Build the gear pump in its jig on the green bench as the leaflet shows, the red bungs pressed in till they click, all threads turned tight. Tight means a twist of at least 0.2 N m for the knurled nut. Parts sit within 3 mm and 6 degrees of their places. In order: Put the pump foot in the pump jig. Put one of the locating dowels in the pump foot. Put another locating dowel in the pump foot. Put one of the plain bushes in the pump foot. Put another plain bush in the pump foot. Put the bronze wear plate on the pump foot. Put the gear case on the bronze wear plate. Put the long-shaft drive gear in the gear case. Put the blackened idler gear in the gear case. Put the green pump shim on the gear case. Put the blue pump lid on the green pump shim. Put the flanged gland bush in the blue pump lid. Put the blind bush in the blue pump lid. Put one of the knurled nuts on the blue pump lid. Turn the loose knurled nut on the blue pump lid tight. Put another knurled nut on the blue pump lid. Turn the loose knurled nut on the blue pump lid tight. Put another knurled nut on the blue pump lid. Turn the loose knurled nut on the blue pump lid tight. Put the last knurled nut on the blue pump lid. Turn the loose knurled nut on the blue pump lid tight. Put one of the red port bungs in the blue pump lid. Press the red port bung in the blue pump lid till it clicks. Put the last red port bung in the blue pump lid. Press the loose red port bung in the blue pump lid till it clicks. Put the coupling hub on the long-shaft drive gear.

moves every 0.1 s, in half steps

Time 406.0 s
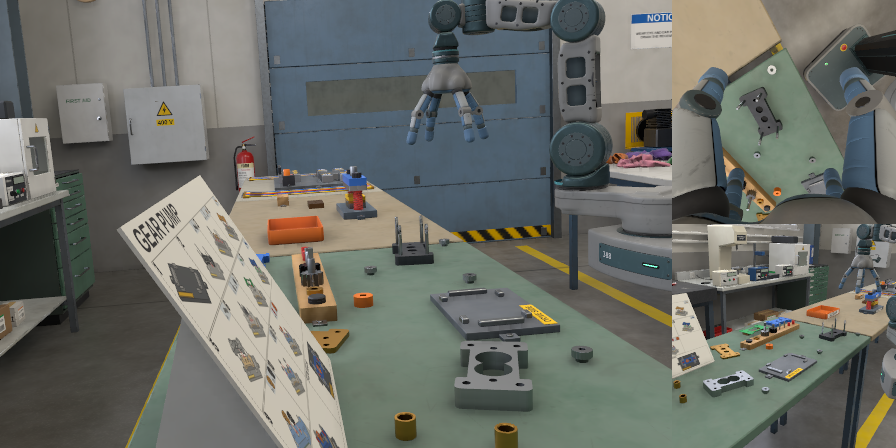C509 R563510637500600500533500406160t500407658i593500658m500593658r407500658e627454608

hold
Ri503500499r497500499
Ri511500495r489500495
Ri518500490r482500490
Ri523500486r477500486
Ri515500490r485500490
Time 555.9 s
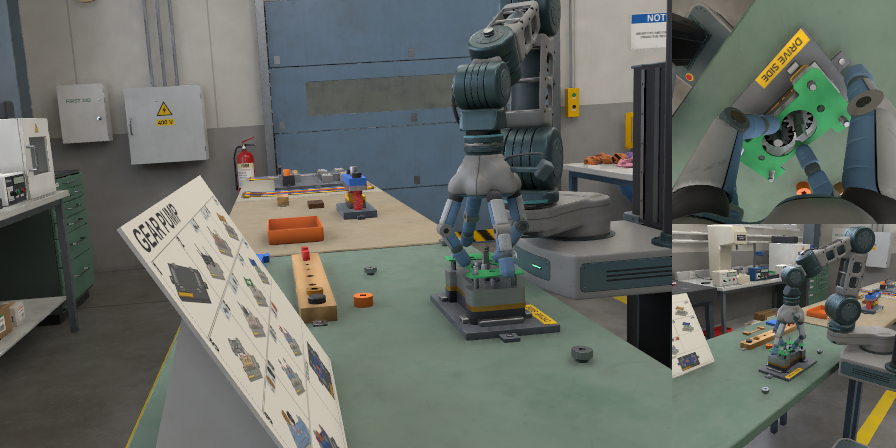C509 R555554509500600500400500491036t500480657i597500656m500535657r391500650e589455563

R499512502
R499512502
R500510500
R502510501
R500510500
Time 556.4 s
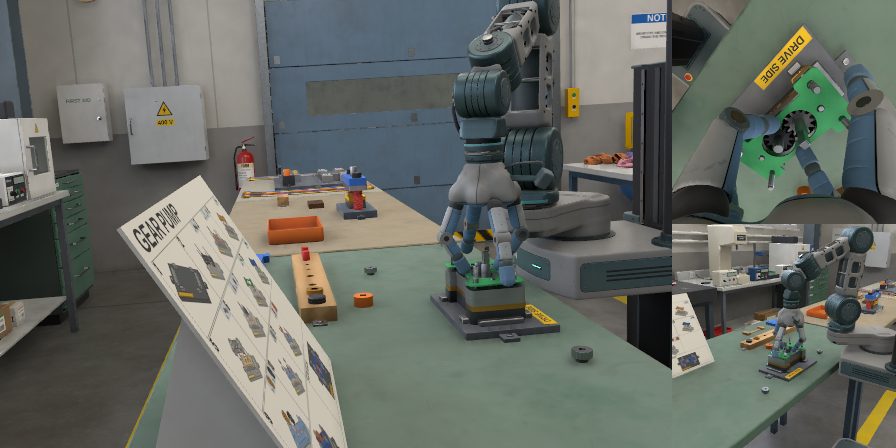C509 R555556509500600500400500491036t500480657i597500656m500535657r391500650e588455562

R500512500
R500512500
hold
R500500500
hold
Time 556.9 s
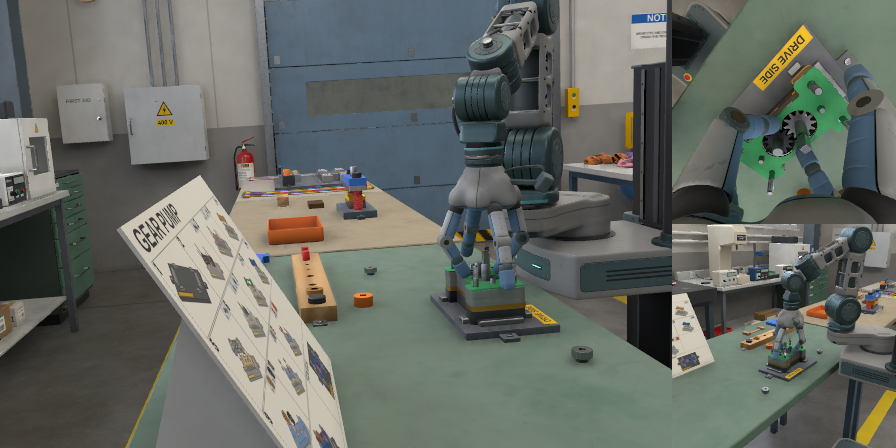C509 R555558509500600500400500491036t500480657i597500656m500535657r391500650e588454561

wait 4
Rt500512494i501500499m500478491r499500499
Rt500502497i511500494m500486495r494500496
Rt500488500i521500487m500498499
Rt500482501i520500487m500503500r488500490
Rt500482502i514500490m500506501
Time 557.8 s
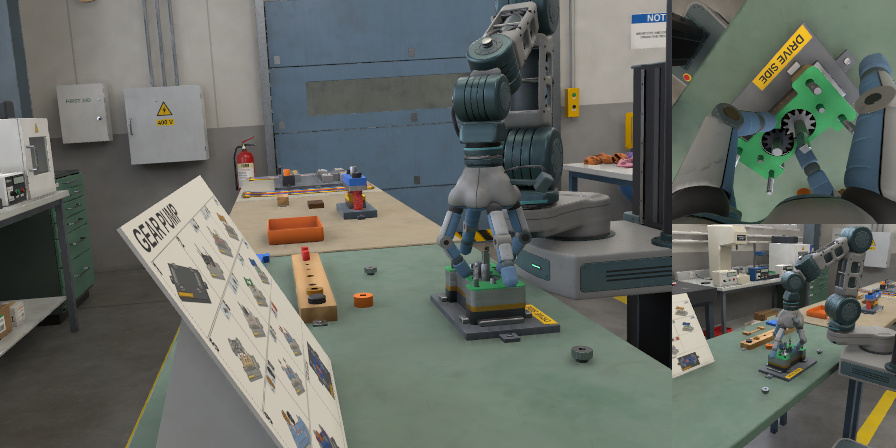C509 R554558509500600500400500491045t500470657i614500647m500534657r385500646e588455561

Rt500491501i511500491r491500492
Ri507500494m500505501
hold
R500492500t500493500m500513500
R499468502m500513500
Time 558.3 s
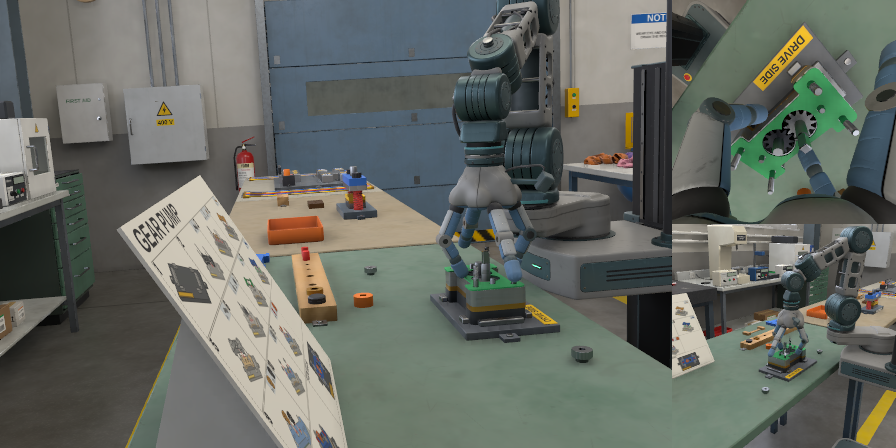C509 R555557509500600500400500491062t500460658i624500638m500541658r376500638e588455561

R492446509t500494500m500508500
R475432527499502497500m500501500
R454438547m500498500
R437462565
R429488574502502501500m500498500
